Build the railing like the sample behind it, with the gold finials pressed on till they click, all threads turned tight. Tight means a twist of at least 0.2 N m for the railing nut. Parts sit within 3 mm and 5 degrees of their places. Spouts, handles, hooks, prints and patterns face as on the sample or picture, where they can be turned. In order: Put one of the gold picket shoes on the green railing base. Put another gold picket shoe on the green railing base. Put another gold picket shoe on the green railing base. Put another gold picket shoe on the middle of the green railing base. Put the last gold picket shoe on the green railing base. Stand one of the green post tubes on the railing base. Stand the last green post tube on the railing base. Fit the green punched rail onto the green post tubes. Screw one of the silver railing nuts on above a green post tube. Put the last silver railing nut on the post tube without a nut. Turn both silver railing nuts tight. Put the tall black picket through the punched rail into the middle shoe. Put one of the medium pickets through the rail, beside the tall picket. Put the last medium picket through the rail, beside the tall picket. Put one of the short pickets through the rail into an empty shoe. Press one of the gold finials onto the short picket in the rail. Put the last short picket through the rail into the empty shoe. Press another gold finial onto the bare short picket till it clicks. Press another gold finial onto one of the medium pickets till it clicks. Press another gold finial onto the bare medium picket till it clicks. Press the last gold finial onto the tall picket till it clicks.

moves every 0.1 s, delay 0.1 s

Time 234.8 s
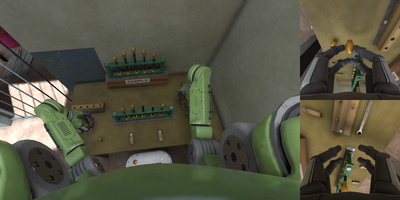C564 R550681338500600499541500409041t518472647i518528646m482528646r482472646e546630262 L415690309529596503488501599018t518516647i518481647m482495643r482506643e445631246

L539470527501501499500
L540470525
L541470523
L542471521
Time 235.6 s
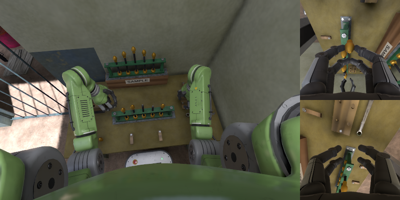C564 R550681338499600499541500409041t518472647i518528646m482528646r482472646e546630262 L451666329529596503489500599018t518516647i518481647m482495643r482506643e445627253

L550478511
L551480507
L552484502500501499500
L554489497
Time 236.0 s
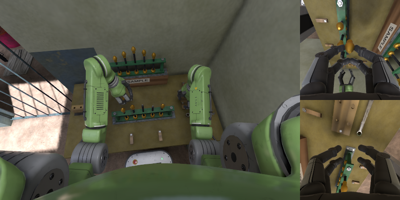C564 R550681338499600499541500409041t518472647i518528646m482528646r482472646e546630262 L473657333529596503489500599018t518516647i518481647m482495643r482506643e448625259

L554493493
L553496490
L548498489
L540502491
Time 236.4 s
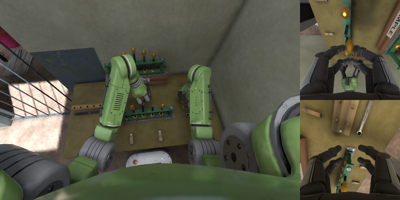C564 R550681338499600499541500409041t518472647i518528646m482528646r482472646e546630262 L496654330529596503490500599018t518516647i518481647m482495643r482506643e453626263

L525511494
L511517497
L503513499
L499506499
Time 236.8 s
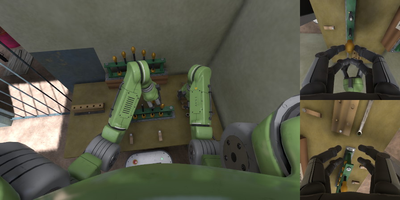C564 R549681338499600499541500409041t518472647i518528646m482528646r482472646e545630262 L506659328529596503490500599018t518516647i518481647m482495643r482506643e456629263

L498502499
hold
hold
L501505499501500500500
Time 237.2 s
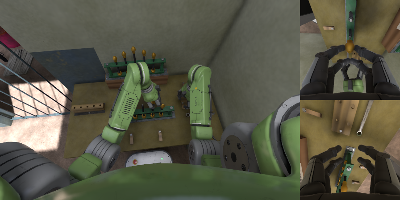C564 R550681338499600499541500409041t518472647i518528646m482528646r482472646e546630262 L506660328530595503490500599018t518516647i518481647m482495643r482506643e456630263

L501511499
L500511499
L500509499501500500500
L499508499
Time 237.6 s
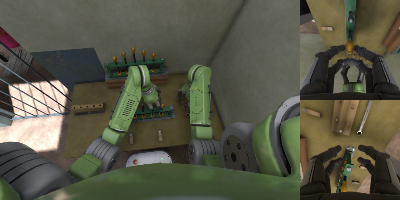C564 R550681338499600499541500409041t518472647i518528646m482528646r482472646e546630262 L507665329530595504490499599018t518516647i518481647m482495643r482506643e456632262

L499506499
L500505499
L500504499
L499502499
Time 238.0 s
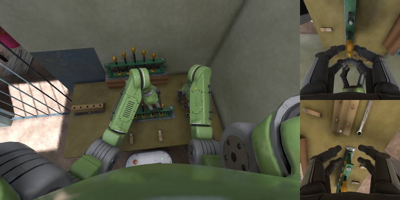C564 R550681338499600499541500409041t518472647i518528646m482528646r482472646e546630262 L507668329529595504490499599018t518516647i518481647m482495643r482506643e456633261

L499501499
hold
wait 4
L499499498
hold
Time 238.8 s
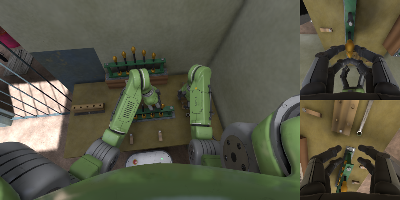C564 R550681338499600499541500409041t518472647i518528646m482528646r482472646e546630262 L507668329529595504490499599018t518516647i518481647m482495643r482506643e455633260

hold
hold
L499502499t500475487i500535482m500522487r500479488
L499504499t500467481i500545472m500531478r500469479
L500505499i500545471m500531477r500469478
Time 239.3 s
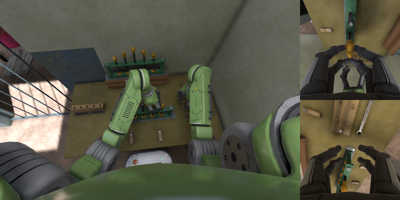C564 R550681338499600499541500409041t518472647i518528646m482528646r482472646e546630262 L506669328529595504490499599018t518516647i518482647m482495643r482506642e455633260

L500506499500500501500t500468481i500546471m500531477r500468478
L499510499r500469478
L499514498i500546471m500532477
L499518498
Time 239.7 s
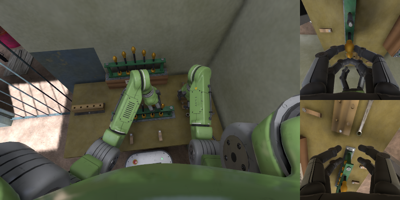C564 R550681338499600499541500409041t518472647i518528646m482528646r482472646e546630262 L507670329529596505490498599016t518514646i518482646m482496642r482505642e455633261

L498520498
L497519497
hold
L498519497
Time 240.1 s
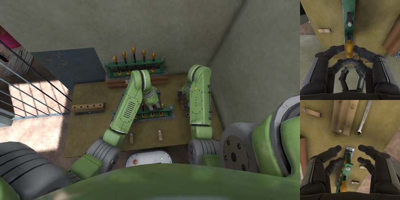C564 R550681338499600500541500409041t518472647i518528646m482528646r482472646e546630263 L507671330528596506490497599016t518514645i518482645m482496642r482505642e456634262

hold
L498518497t500476488i500537482m500525484r500475485
L498513497t500491497i500514496m500509496r500491496
L498507497t500501500i500500501m500500501r500501500
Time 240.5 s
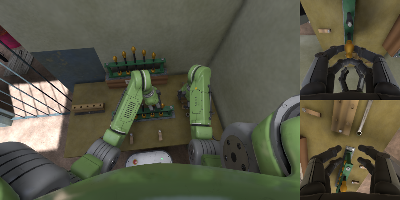C564 R550681338499600500541500409041t518472647i518528646m482528646r482472646e546630263 L507671330528596506490497599016t518514645i518482645m482496642r482505642e456634262

L498503497t500501500m500499500
L499499498t500501500i500499500m500499499r500501499
L499495499t500502500i500499500m500498499r500501500
L499495498t500506500i500495500m500492501r500507501
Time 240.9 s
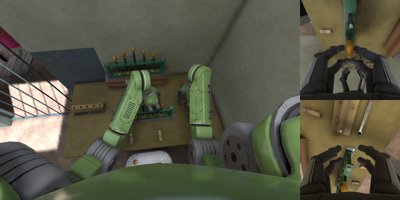C564 R550681338499600499541500409041t518472647i518528646m482528646r482472646e546630262 L506671328528596504490499599021t518517645i518480646m482494643r482508643e455633260

L500495498t501513501i500488500m500482503r500517503
L499494498t501517501i500484500m500476503r500523503
L497487499m500479502r500520502
L493480499i500495500r500513501
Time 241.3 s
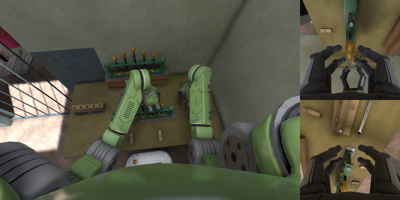C564 R550681338499600499541500409041t518472647i518528646m482528646r482472646e546630262 L506668328529596504490499599044t518529646i518469646m482478646r482523645e455633261

L480481497500500499500
L465487494500501498500m500497500
L453492492500502497500
L447495492500502497500
